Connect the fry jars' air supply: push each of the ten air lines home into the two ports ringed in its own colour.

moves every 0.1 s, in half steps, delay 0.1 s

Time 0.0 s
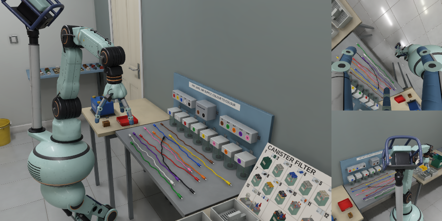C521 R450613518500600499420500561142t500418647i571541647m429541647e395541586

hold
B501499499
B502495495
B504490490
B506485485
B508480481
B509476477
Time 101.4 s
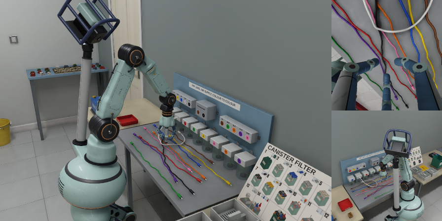C521 R504692623498600499589501454040t500472646i524514647m475514646e460563590

R512504520500462500500
R514504521500462500500
R514504521503464499500
R512504520503462499500
R512504520500462500500
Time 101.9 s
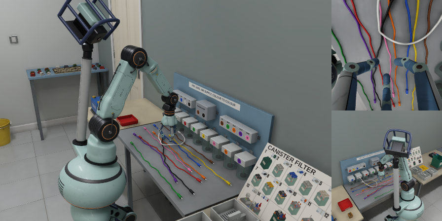C521 R508693629499600499599501489040t500472646i524514647m475514646e463565593

R514504521500462500500
R516504521501462498500
R512506520501464498500
R512506520502462501500
R513508518502462501500
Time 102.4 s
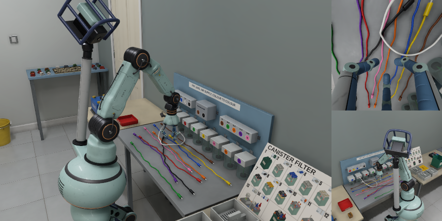C521 R512694635500600499597501526040t500472646i524514647m475514646e466568597

R513510518500462500500
R511512519500462500500
R511514519503464499500
R512522517503468499500
R512532517500472500500
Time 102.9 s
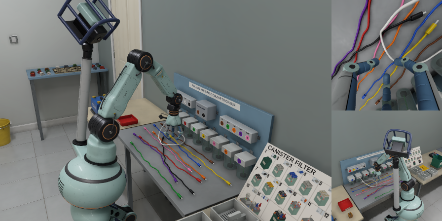C521 R515699640500600500582500557040t500472646i524514647m475514646e470572601

R508540511500484500500
R504540504
R500524500
hold
R500500500
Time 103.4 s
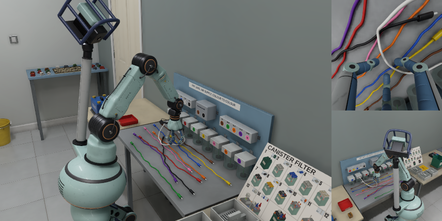C521 R516706641500600500578500563040t500472646i524514647m475514646e474576604

hold
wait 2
R500502500t500510500i495497500m509495500
R501506498500504500500
R503510495500506500500t500505500i495497500m504498500
R503510495500508500500t500503500i495497500m503498500
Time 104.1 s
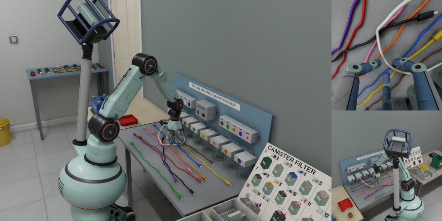C521 R516707641500600500579500561026t500481646i521512647m482510647e475577605

R502510496500508500500i497498499m503499499
R501510498500506500500t500511495i487493493m514492493
R503510499500506500500t500504498i494497497m505497497
R503512499501506498500t500498501i501501502m497501502
R500512500501506498500t500494503i505503504
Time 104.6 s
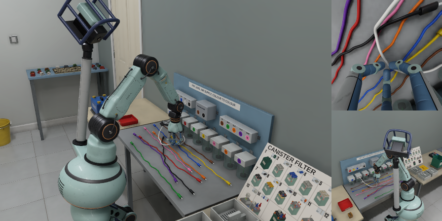C521 R517710640500600500583500556008t500487644i511506643m490505643e476579605

R498512499500504500500
R500512500
R500512500
R500510500m500501500
R500510500
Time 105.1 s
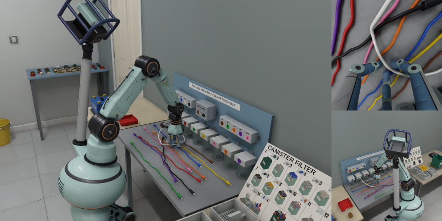C521 R517713640500600500584500554019t500482647i515509647m484508646e478580606

R500500500
hold
hold
hold
hold
hold
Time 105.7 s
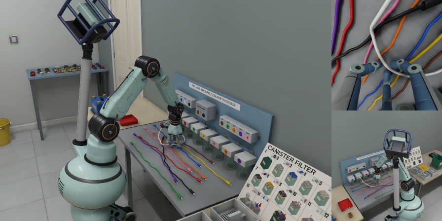C521 R517713640500600500584500554020t500482647i515509647m485509646e478580606

R500500500500502500500t500505500i496497500m504498500
hold
Rt500505500i495497500m504497500
Rt500505500i495497500m504497500
Rt500505500i495497500m504497500
Rt500505500i495497500m504497500
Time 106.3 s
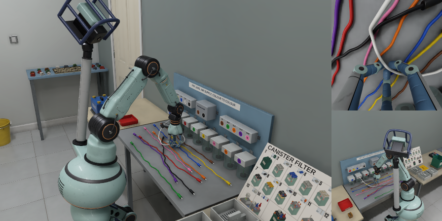C521 R517713640500600500585500553007t500489647i510506647m489506647e478580606

Rt500505500i495497500m505497500
Rt500505500i495497500m505498500
Rt500506499i494497499m505497499
Rt500507499i493496499m506497499
Rt500503498i497498498
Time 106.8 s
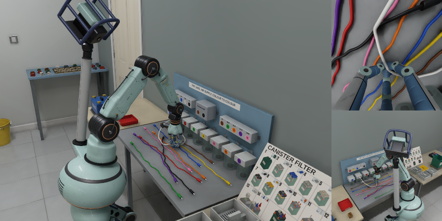C521 R517713640500600500585500553000t500494648i506504648m493504648e477580606

Rt500519488i476486482m524487482
Rt500534473i460476457m540477458
R498500499t500543460i454473436m546474436
R493482496m545474437
R487460494t500541461
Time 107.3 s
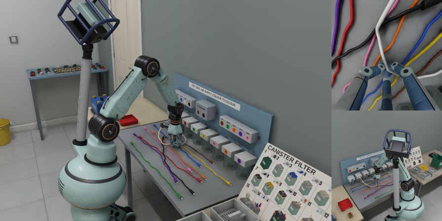C521 R516712640500600500585500553000t500496647i504504648m495504648e476579605

R480440490
R474424489
R472418488t500540462
R474420489
R474422489499504502500
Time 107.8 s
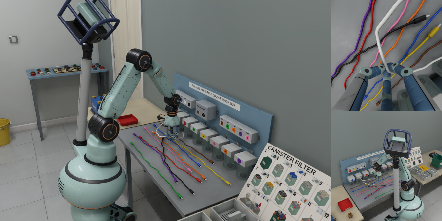C521 R510693637501600501585499553000t500496646i504505648m495504648e464566596

R474424489499508502500
R475432492499520502500
R476442495499532502500
R478444495497536501500
R478446495498536499500
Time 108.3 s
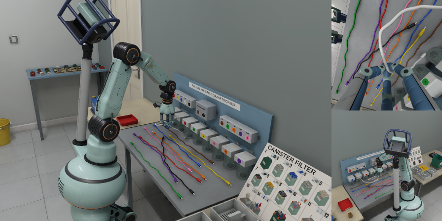C521 R503674635500600500593500537000t500496646i504505648m495504648e452559586

R477444497500538500500
R475446496499536502500
R470450496499536502500
R462456495500536500500
R454464493500536500500
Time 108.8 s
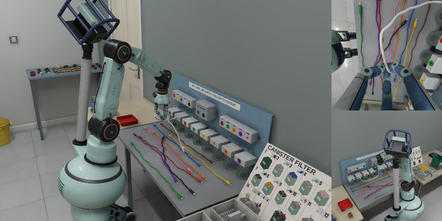C521 R496660634500600500600500503000t500497646i504505648m495504648e442555577

R448472492500538500500
R445484493499538502500
R441492493499538502500
R441500493500536500500
R442506495500536500500
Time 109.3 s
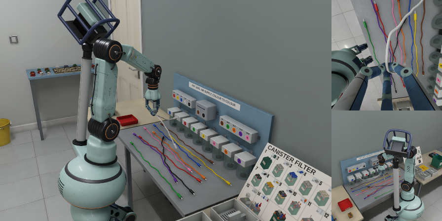C521 R481654632501600500594499467000t500497646i504505648m495504648e434553567

R446518500499536502500
R453530505501534503500
R468534511502520501500
R481534511500506500500
R493520505
